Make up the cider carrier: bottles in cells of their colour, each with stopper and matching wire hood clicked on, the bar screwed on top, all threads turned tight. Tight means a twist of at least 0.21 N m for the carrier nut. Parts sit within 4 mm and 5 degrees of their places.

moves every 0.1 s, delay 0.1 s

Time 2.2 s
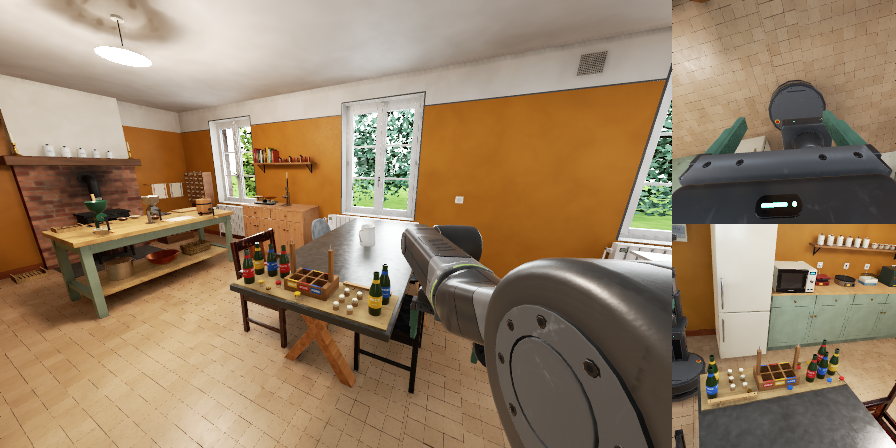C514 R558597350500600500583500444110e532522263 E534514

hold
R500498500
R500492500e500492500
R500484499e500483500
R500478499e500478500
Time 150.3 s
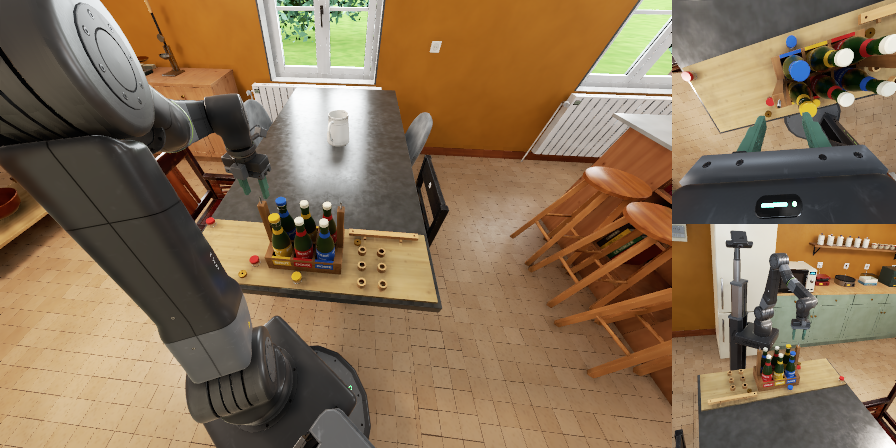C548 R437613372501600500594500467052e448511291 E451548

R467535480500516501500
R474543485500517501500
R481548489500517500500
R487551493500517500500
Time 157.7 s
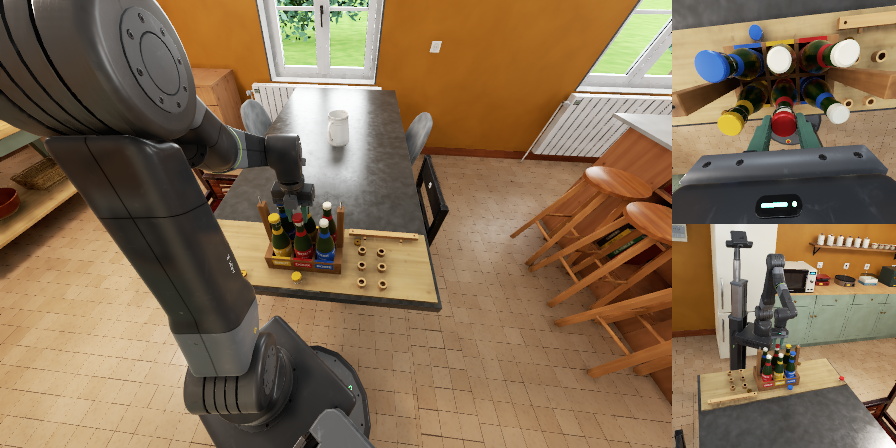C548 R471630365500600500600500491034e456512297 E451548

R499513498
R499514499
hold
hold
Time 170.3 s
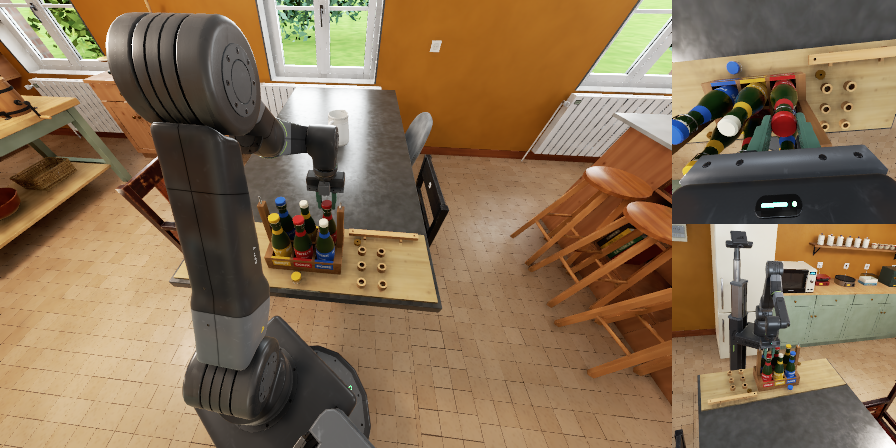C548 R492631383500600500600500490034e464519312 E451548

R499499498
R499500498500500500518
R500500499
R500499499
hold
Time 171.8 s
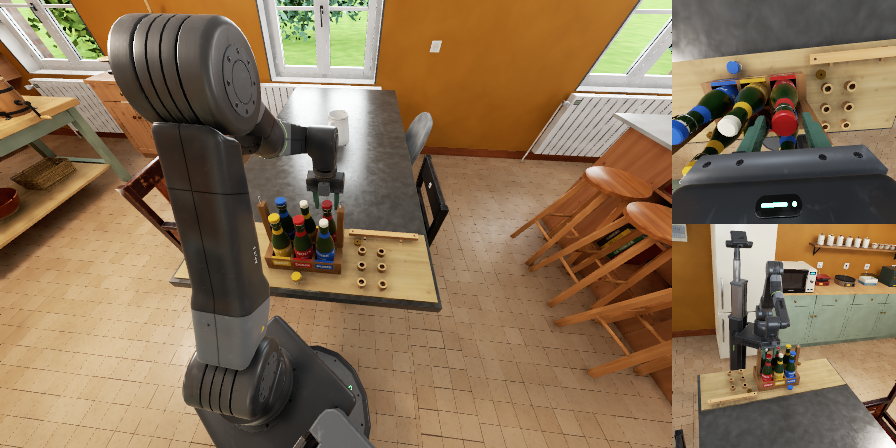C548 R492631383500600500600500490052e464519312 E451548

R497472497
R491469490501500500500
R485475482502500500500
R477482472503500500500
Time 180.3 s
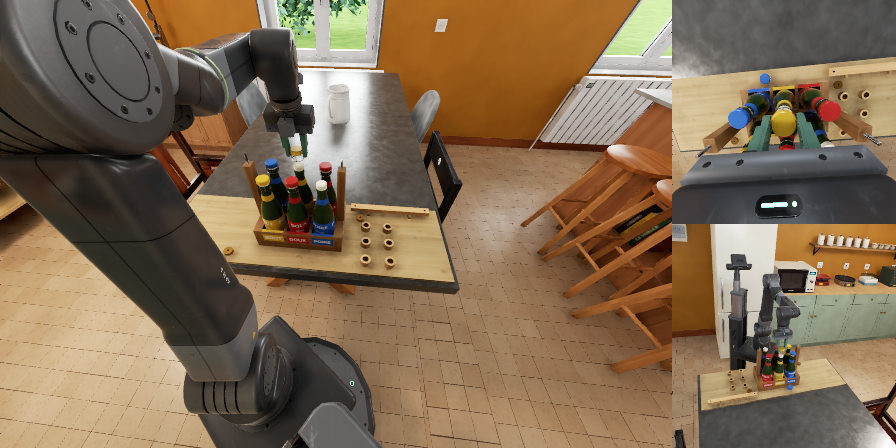C548 R473584385502599517600500490035e457509286 E451548

hold
R499499499
R499499498
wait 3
R499506499
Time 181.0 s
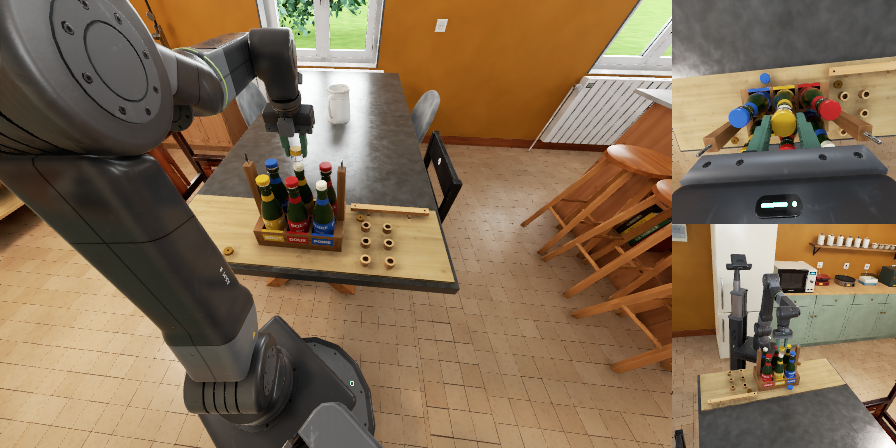C548 R473583385502599517600500490035e457509285 E451548

R499513499
R499518499
R500520499
R500519499
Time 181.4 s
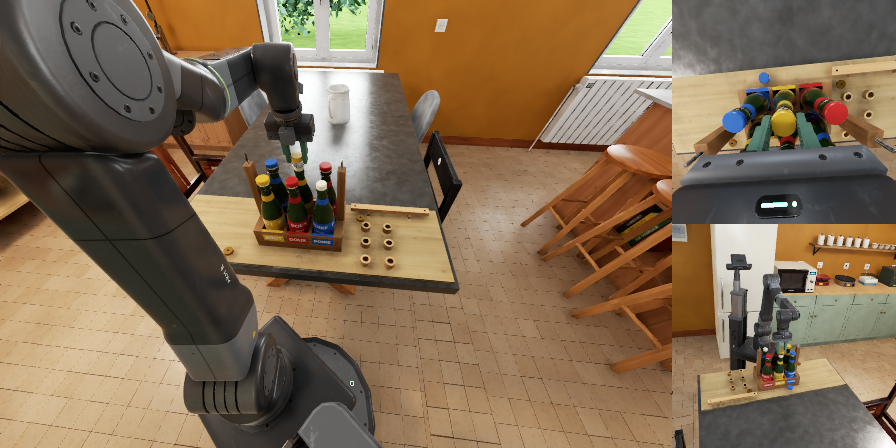C548 R473591385502599517600500490035e457510287 E451548

R500517499
R499515499
R499514499
R499514499
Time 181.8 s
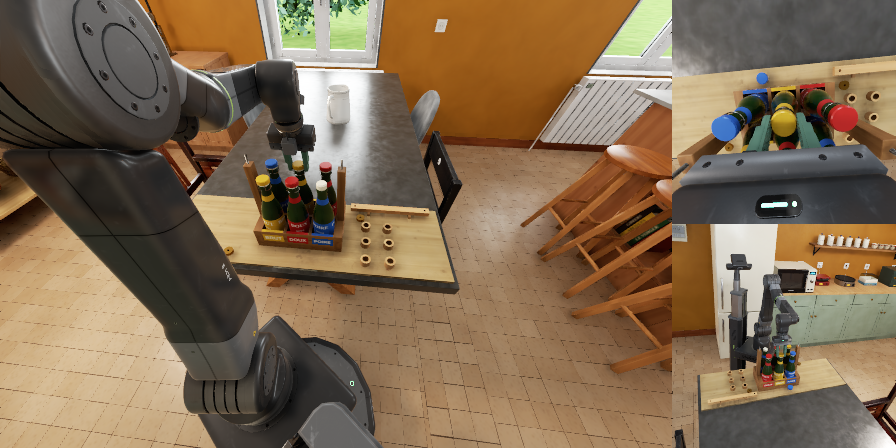C548 R473595386502598518600500490035e457510288 E451548

hold
hold
R499505499
R499497499
R499495499
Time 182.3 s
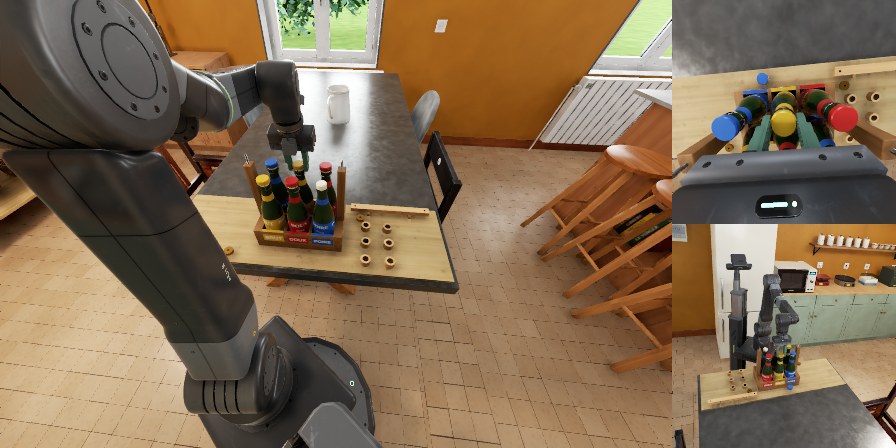C548 R473595385502598518600500490035e457510288 E451548

hold
hold
hold
R500498498
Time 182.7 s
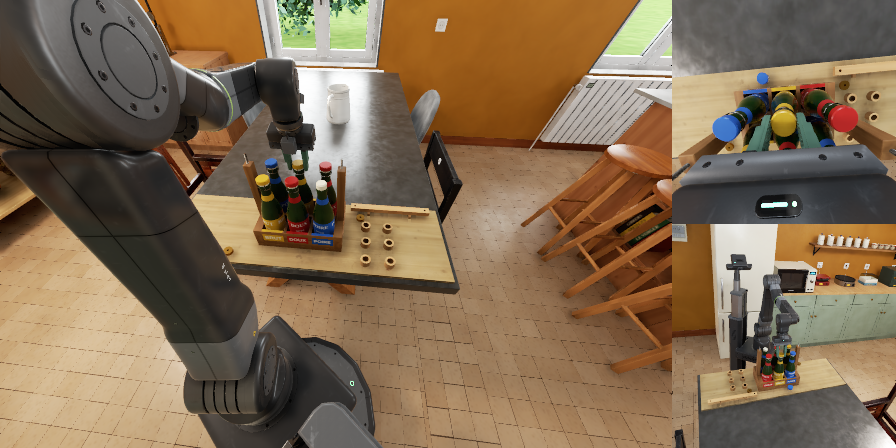C548 R473594385502598517600500490035e457510287 E451548

R500500498500500500517
hold
hold
hold
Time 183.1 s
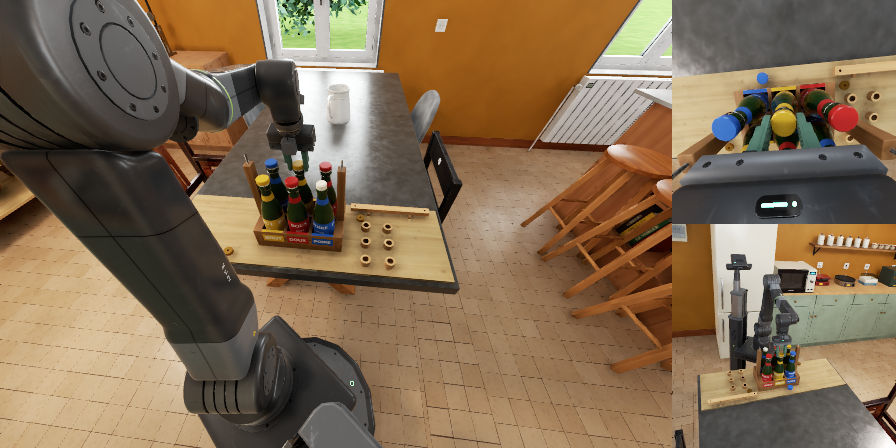C548 R473595385502598518600500490049e457510287 E451548

hold
hold
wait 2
R499496499e500497500
R499490499e500491500
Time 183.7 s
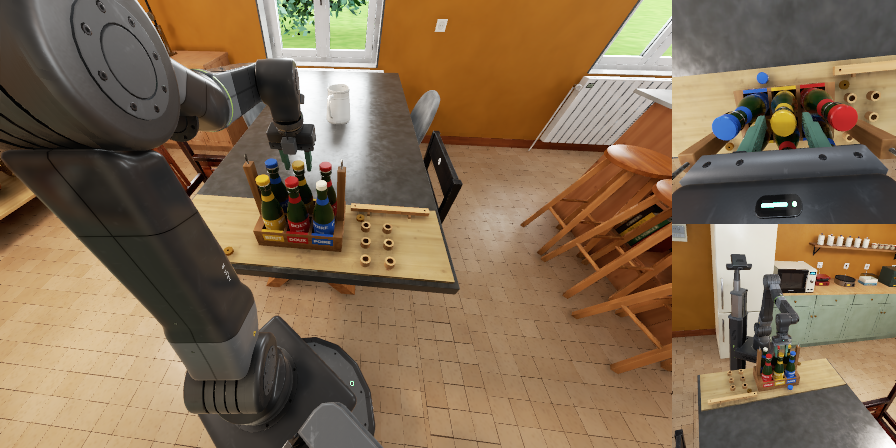C548 R473595385502598517600500490052e457509288 E451548

R500483499e500484500
R500477499e500480500
R499474499e500479499
R499477499e500480500
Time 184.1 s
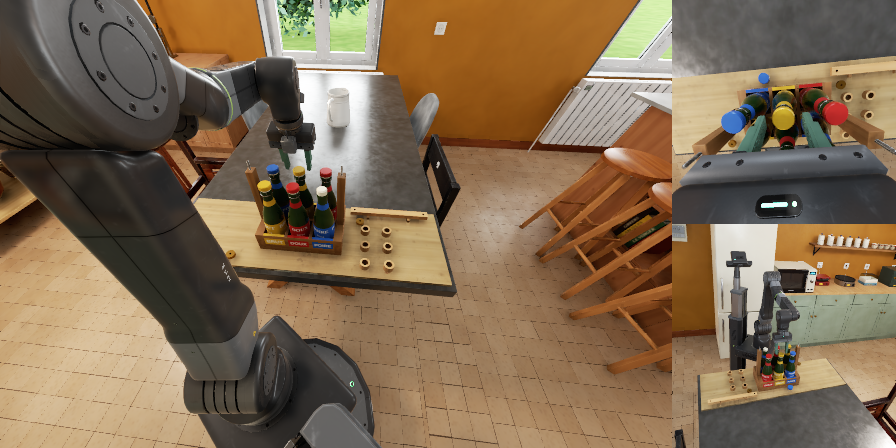C548 R473593385502598517600500490052e457508287 E451548

R500480499e500480501
R500479499e500480500
R499479499e500480500
R499480499e500480500
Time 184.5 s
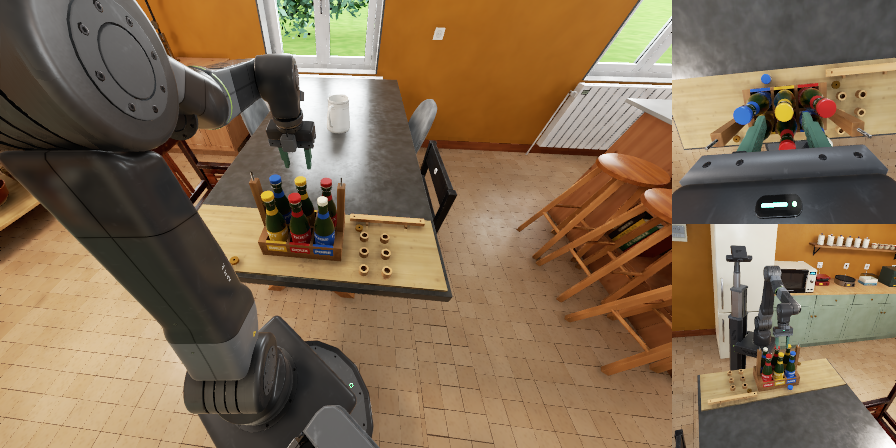C548 R473593385502598517600500490052e457510287 E451548

R500480499e500480500
R500480499e500480500
R499481499e500480500
R499481499e500480501
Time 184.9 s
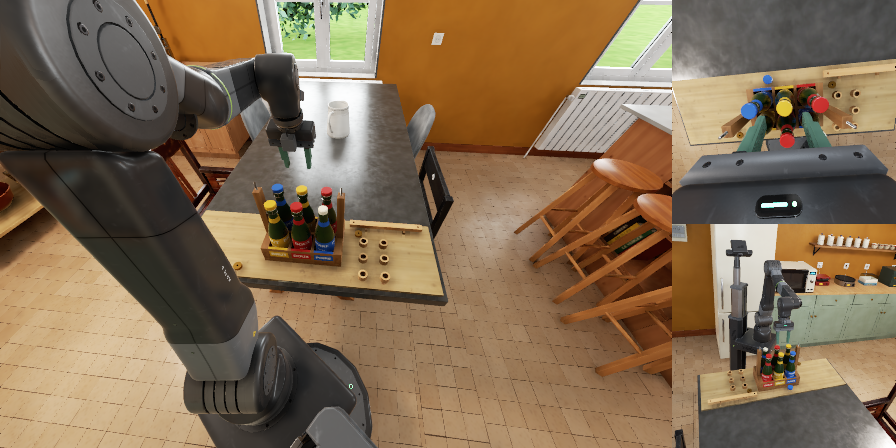C548 R473593385502598517600500490052e457510287 E451548

R500484499e500480502
R500490499e500485502
hold
hold
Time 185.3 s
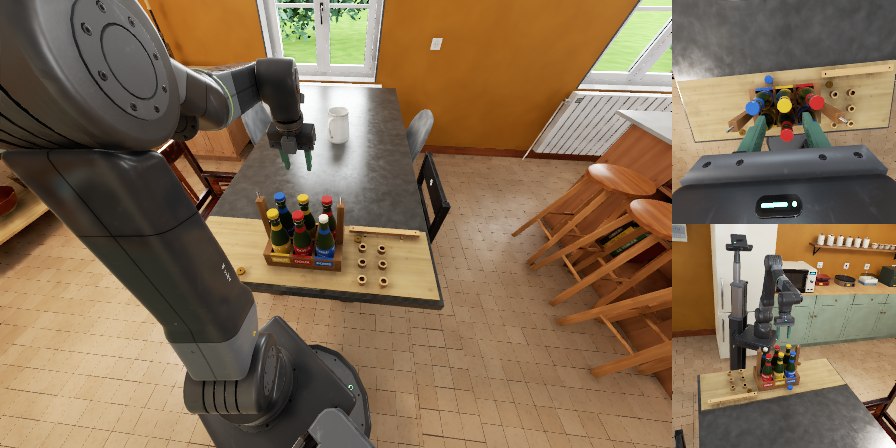C548 R473595385502598517600500490052e457510288 E451548

hold
hold
hold
R499514505499500500500
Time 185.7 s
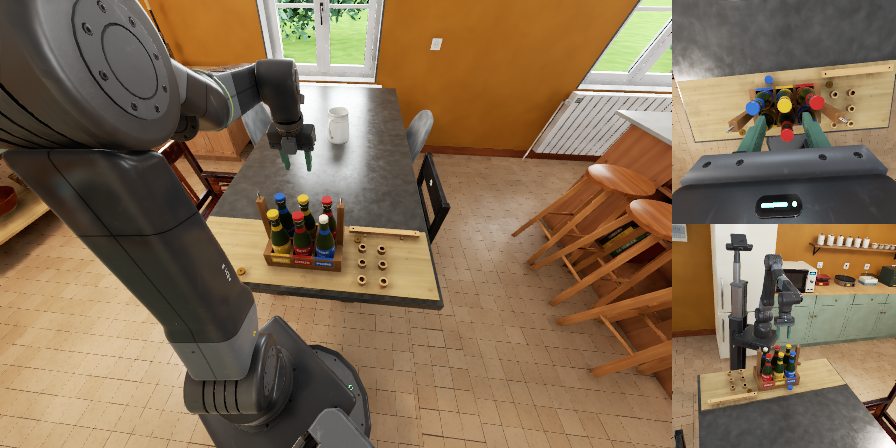C548 R473595385502598517600500490052e457510288 E451548

R498529513497501500500
R498539519493503501500
R498543520489505502500
R498546520487506502500
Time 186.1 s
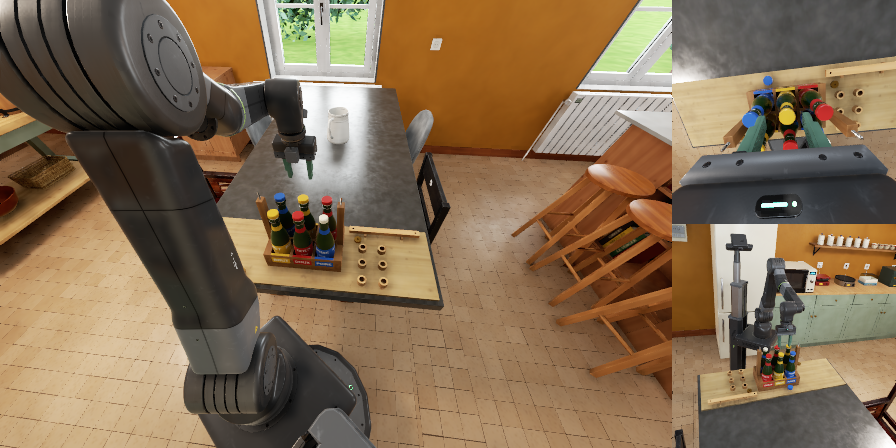C548 R473608391501600509599500487052e457513299 E451548

R496546519487505502500
R492546515488505502500
R488546511488506503500
R485546508487506503500
